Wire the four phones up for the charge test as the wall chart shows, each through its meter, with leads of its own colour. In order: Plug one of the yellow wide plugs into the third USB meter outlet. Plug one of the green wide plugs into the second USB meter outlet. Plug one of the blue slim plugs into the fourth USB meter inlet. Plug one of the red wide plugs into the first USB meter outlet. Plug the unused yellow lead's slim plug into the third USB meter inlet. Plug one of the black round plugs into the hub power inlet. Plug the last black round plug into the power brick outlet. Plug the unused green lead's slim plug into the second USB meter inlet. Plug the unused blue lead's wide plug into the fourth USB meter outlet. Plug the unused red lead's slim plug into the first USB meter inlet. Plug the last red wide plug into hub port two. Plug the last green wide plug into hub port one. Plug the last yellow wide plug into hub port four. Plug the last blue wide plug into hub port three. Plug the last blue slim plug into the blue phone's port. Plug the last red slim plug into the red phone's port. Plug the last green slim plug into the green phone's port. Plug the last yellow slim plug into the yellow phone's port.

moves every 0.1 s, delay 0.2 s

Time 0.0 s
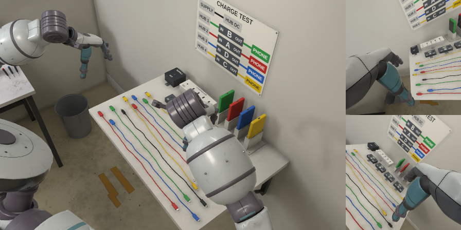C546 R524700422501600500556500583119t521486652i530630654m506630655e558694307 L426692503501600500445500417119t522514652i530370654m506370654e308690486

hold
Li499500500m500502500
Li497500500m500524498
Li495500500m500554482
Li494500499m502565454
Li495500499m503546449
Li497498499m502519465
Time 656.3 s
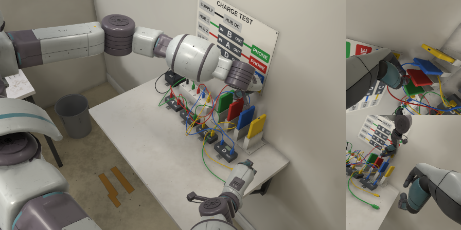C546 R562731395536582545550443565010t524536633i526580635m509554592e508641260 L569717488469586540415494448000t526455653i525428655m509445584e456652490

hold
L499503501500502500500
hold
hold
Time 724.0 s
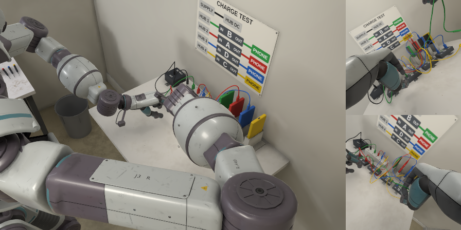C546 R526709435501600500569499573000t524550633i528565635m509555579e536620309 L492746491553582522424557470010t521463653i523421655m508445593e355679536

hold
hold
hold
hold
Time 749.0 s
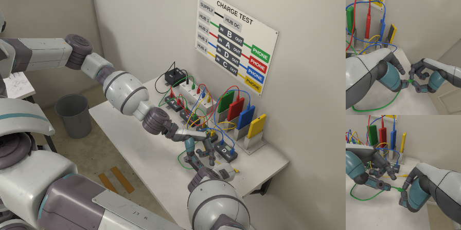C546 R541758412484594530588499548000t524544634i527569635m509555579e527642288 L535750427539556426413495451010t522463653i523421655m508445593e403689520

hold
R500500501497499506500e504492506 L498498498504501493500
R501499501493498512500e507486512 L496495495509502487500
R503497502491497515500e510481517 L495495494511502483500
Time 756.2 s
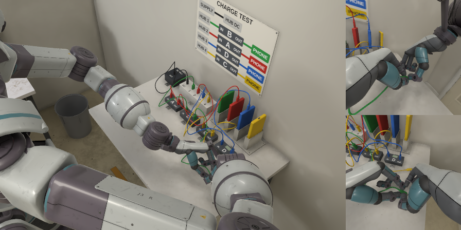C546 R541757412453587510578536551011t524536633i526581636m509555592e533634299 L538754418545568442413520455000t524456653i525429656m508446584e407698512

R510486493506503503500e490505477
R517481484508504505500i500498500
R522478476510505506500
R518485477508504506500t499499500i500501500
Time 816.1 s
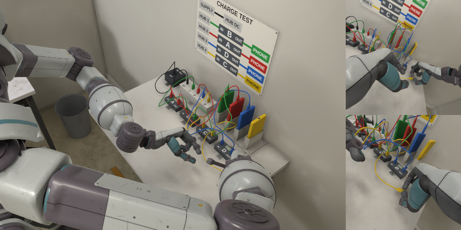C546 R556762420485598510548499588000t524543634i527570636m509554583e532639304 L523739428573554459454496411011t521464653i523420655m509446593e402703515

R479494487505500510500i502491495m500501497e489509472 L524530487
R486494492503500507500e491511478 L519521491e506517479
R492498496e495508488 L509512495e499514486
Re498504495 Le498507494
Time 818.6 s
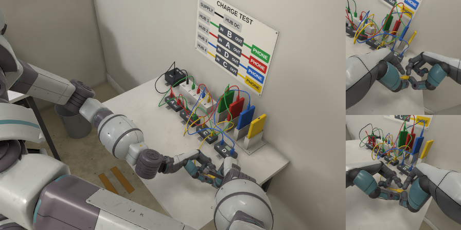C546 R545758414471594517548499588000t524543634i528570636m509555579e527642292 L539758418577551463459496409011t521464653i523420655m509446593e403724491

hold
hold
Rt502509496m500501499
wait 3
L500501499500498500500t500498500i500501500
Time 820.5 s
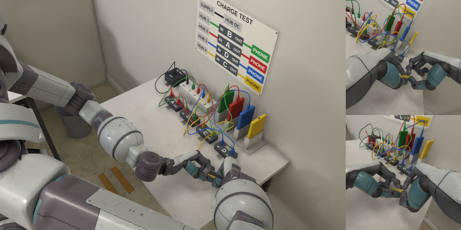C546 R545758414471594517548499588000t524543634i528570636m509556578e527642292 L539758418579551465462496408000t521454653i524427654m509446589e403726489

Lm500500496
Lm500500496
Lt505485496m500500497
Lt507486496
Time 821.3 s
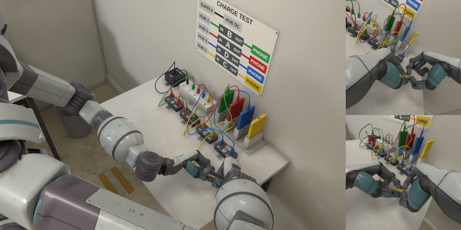C546 R546758414471594517548499588000t524543634i527570636m509556578e527642292 L538758418579551465462496408000t524455653i524428654m509446583e403726489

hold
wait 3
Rt501505498i500495498
Rt500499500i500499500
Ri500501500
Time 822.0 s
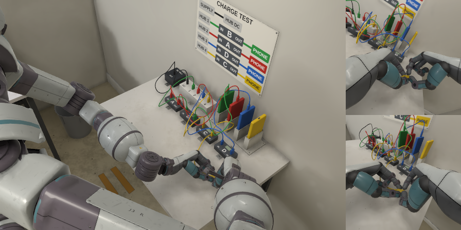C546 R546758414471594517548499588000t524544633i527570636m509556578e527642292 L538758418579551465462496408000t524455653i524428654m509446583e403726489

hold
Rt500498500i500502500
hold
Rt500494500i499505499m500500501
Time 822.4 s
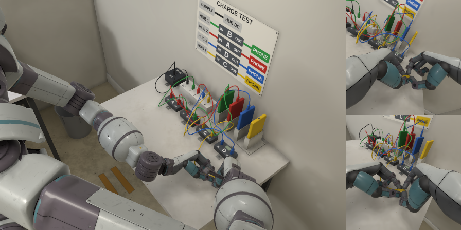C546 R545758414471594517548499588001t524543633i527572636m509556578e527642292 L538758418579551465462496408000t525455653i524427654m509446583e403726489

Rt500490501i499508499m500499506
Rt501490501m500500507
Rt501493500i500503500m500500507
Rm500500507e498504497
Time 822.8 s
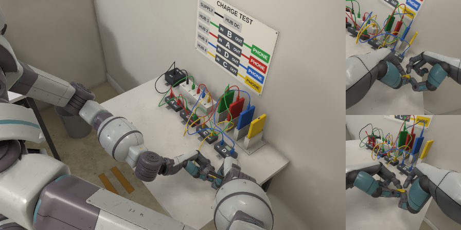C546 R545758414471594517548499588010t523536633i526578635m509555582e527642292 L538758418579551465462496408000t525455653i524427654m509446583e403726489

Rm499499506
R500499499t501501499m499499505e498505496
Rt501502499e499503497
R504494498501500502500t501503499e495509491
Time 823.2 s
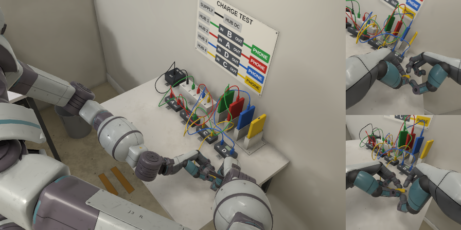C546 R545758414471594517548499588016t524531633i526580636m508555591e527643292 L539758418579551465462496408000t525455653i524427654m509446583e403725489

R511485495503500506500t500503501e489517482
R520479489505500509500t499503501e485522478
R527480484506500511500t499503501
R525484486505500509500
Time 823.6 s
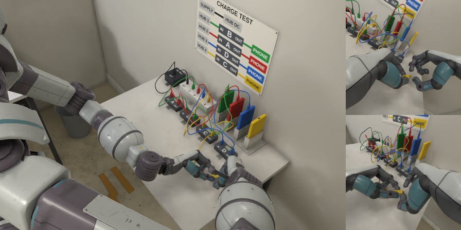C546 R548754413466592519548499588012t525534633i526580636m508554593e525646288 L539758418579551465462496408000t526455653i524427654m509446583e403725489

R513493493503500505500
R503498500
L500499501
R500500500
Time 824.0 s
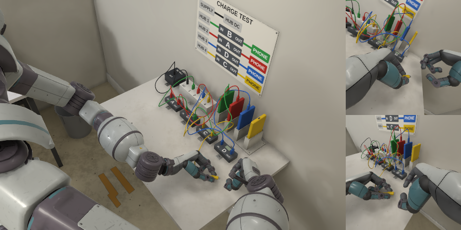C546 R555749408457587524548499588010t524537633i526580636m508554593e521653282 L539758418579551465462496408000t526455653i524427654m509446583e403725489

hold
hold
hold
hold
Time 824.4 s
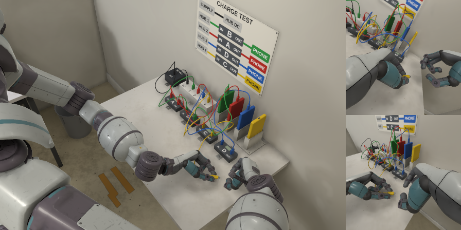C546 R555749408457587524548499588010t524537633i526580636m508554593e520653282 L539758418579551465462496408000t526455653i524427654m509446583e403725489

L503482503504502505500e512489511
L505463505508505510500e523477519
L508448507510507513500e532467523
L507448507511507514500e534463521
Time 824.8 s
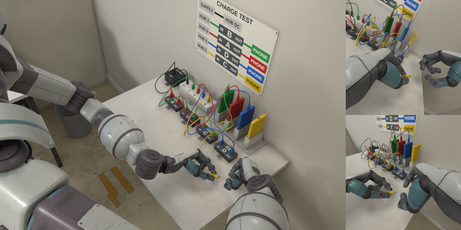C546 R555749408457587524548499588010t524537633i526580636m508554593e521653282 L539751419575557466459499409000t526455653i524427654m509446583e407721492

L507447507512507515500e538461518
L507446506512507515500e540458514
L508446505512507515500e540456511
L508445506512507515500e540454508
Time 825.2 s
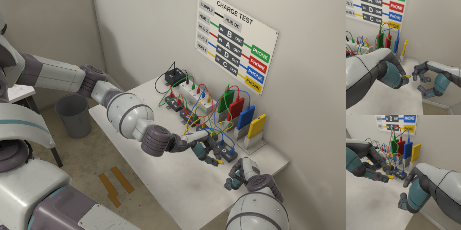C546 R555749408457587524548499588010t524537633i526580636m508554593e521653282 L541731422559575470451504413000t526455653i524427654m509446583e421706500

L508447506512507516500e539453505
L508448506512507516500e538453502
L512451508512507515500e536452499
L516459512512507515500e533453498
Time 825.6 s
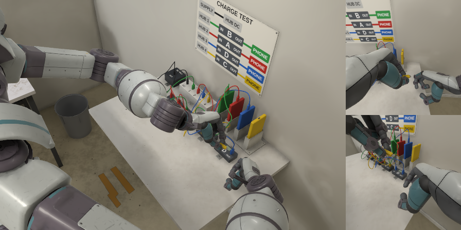C546 R555749408457587524548499588010t524537633i526580636m508554593e521653282 L543713424542588478443506418000t526455653i524427654m509446583e432693502

L523470518512507515500
R499499498 L529481523512507515500
R495493489501502496500 L535490528512507514500
R491486478503504491500 L539495531512506514500e522465489
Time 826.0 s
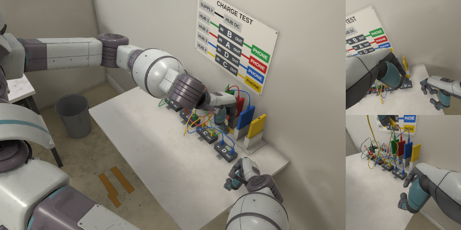C546 R555749408457587524548499588010t524537633i526580636m508554593e520653282 L551698432518598492433506426000t526455653i524427654m509446583e448671500

R486479467504506486500 L539498531512506514500e523466485
R483476463504507485500 L538498529512506513500e522469482
R484480467504506487500 L532500525510506510500e518477483
R489485476503504490500 L526500520508505507500
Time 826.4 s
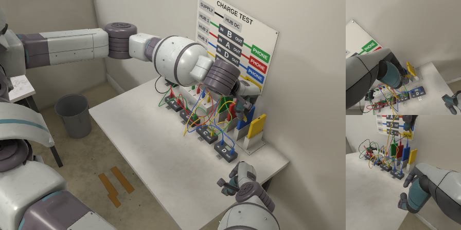C546 R552743399472591530553489584010t524537633i526580636m508554593e515647271 L564697444499600505427503432000t526455653i524427654m509446583e455660496

R492488481503503492500 L522500518506504506500
R493489483502503492500 L520502518506503506500
R496491485502503493500 L519501515506503505500
R499492489502503493500 L517500512505503505500
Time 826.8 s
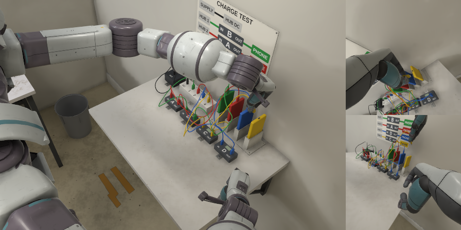C546 R548737389487593536555477580010t524537633i526580636m508554593e504640257 L574696453487598516422500437000t526455653i524427654m509446583e462652489

R501495491502503493500 L516500511505503505500
R503496491502503493500 L516501512505503505500e510487484
R504495492502503493500 L515503511505503504500e510485484
R508495494502503493500 L513506510505503505500e509489484
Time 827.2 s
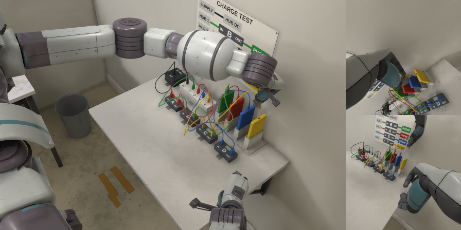C546 R548733384500592539556468577010t524537633i526580636m508554593e496641249 L582697459479595524419497441000t527455653i524427654m509446583e468647481

R512498496502503493500 L509511507505503505500e509497482
R515499497502503493500 L508514505505503505500e508502481
R516497498503503493500e498506499 L508512505505503505500e508501481
R517498499503504492500e499507500 L507515503505503505500
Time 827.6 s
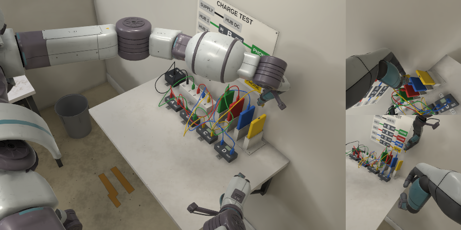C546 R553732382510591541556461573010t524537633i526580636m508554593e493643247 L586700463473591532417495444000t527455653i524427654m509446583e471645473

R522499501503504490500 L503522501505503505500
R526500502503504489500 L502525499505503505500
R528500502503505489500 L501526500505502505500
R528501502503505490500 L501524499
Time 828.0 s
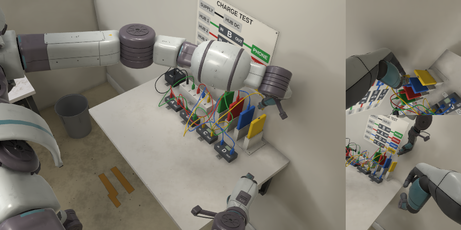C546 R560731382521588543554453570010t524537633i526580636m508554593e493646247 L587707464468587538416492446000t527455653i524427654m509446583e473646467

R524501501503504491500 L500519499501501501500
R514500501502503494500 L500510500
L499503501
hold
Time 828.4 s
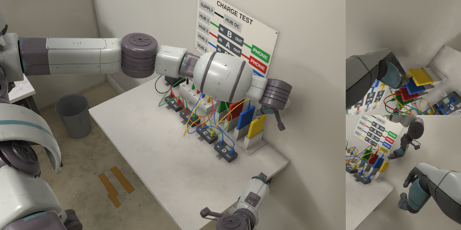C546 R572732382535582545551443564010t524537633i526580636m508554593e493654249 L587715464465584541415490447000t527455653i524427654m509446583e475651461

hold
hold
hold
hold
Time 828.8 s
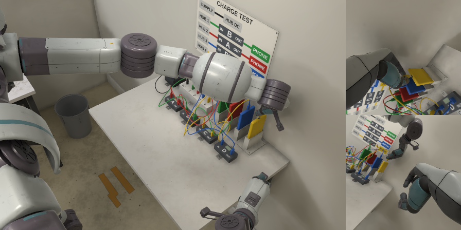C546 R572731382536582545551442564010t524537633i526580636m508554593e493655249 L587715464465584541415491448000t527455653i524427654m509446583e474651461

L501502500502501501500
L502503500503502503500
L502505499
L501504499
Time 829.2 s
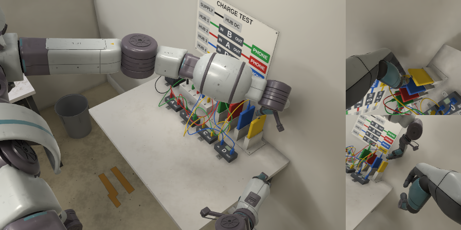C546 R572731383536582545551442564010t524537633i526580636m508554593e493655249 L587716464465583543415491448000t527455653i524427654m509446583e475651461

hold
L499502500
L498502499
L497502498
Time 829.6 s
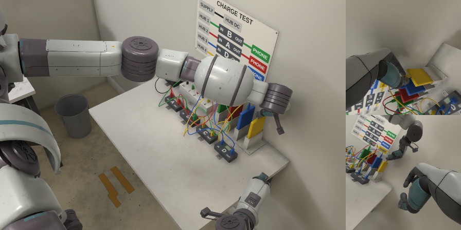C546 R572731382536582545551442564010t524537633i526580636m508554593e493655249 L588717464464582544415490449000t527455653i524427654m509446583e475652458

L497502498
hold
L499501499500503500500
L499501499500505500500
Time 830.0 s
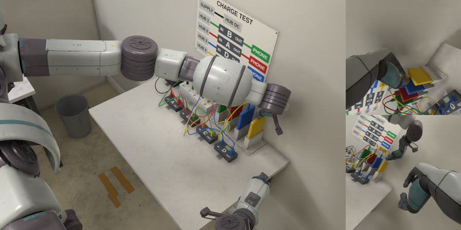C546 R572731382536582545551442564010t524537633i526580636m508554593e493655249 L587717463464582544415490449000t527455653i524427654m509446583e475652459

R500500500 L500502500
L502502502
L503503502499495501500
L503503501500490501500
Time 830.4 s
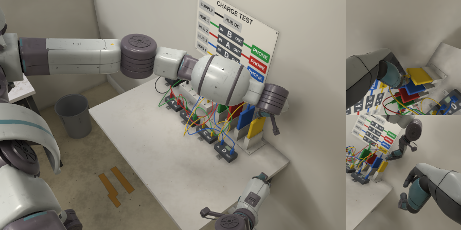C546 R572731382536582545551442564010t524537633i526580636m508554593e493655249 L587717464466582546412490453000t527455653i524427654m509446583e474653462

L502503500500494500500
L500503498500502500500
hold
L499503501500502500500
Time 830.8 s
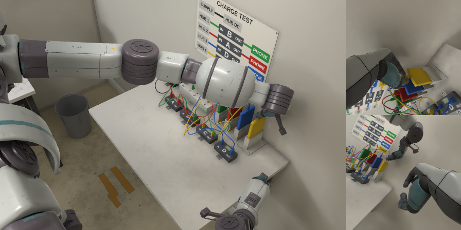C546 R572732382536582545551442564010t524537633i526580636m508554593e493655249 L588718463462582543416490446000t526455653i524427654m509446583e476652455

hold
L500503500
hold
hold
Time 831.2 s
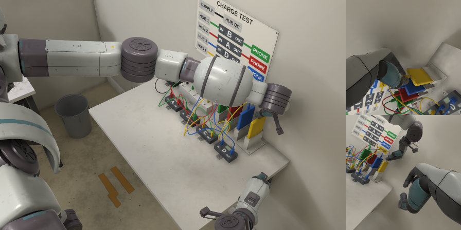C546 R572731383536582545551442564010t524537633i526580636m508554593e493655249 L587718464464582544415490449000t526455653i524427654m509446583e475653458

hold
L500503500500499500500
L500504500500498500500
L499504499500496500500
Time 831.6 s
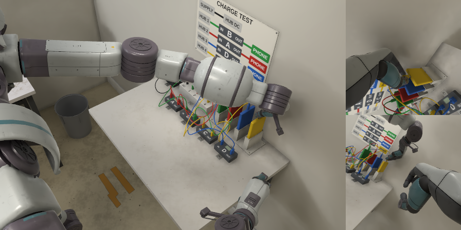C546 R572731382536582545551442564010t524537633i526580636m508554593e493655249 L587718464464582544415490449000t526455653i524427654m509446583e475653458

L499504500500495500500
L499504499500499500500e501498497
L499505499500503500500e498499507
L499505500500502500500e499500504
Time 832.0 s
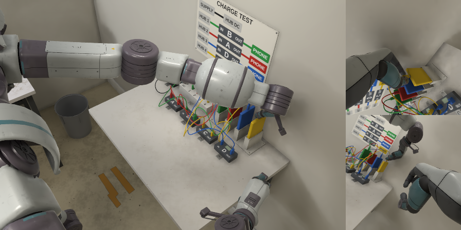C546 R572731382536582545551442564010t524537633i526580636m508554593e493655249 L587718463462582543417490445000t526454653i524427654m509446583e476652455

L499506500499498501500e502503494
L500506499499497501500
hold
hold
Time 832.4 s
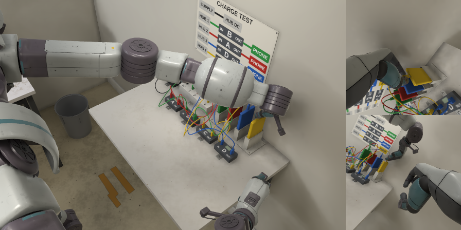C546 R572732382536582545551442564010t524537633i526580636m508554593e493655249 L587719463461582542418490444000t526454653i524427654m509446583e476652454

hold
hold
hold
hold
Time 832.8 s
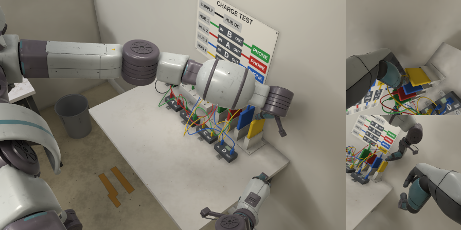C546 R572731382536582545551442564010t524537633i526580636m508554593e493655249 L587719463461582542418490444000t527454653i524427654m509446583e476653454

hold
L500502500t499492498i501508498
Lt501500500i500500501
Lt500501500i500499500
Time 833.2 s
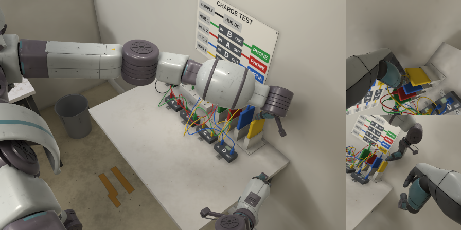C546 R572731382536582545551442564010t524537633i526580636m508554593e493655249 L587719463461582542418490444000t527455653i524427655m509446583e476653454

hold
Lt500501500i500500499
Li500499500
Lt501502500i500498500
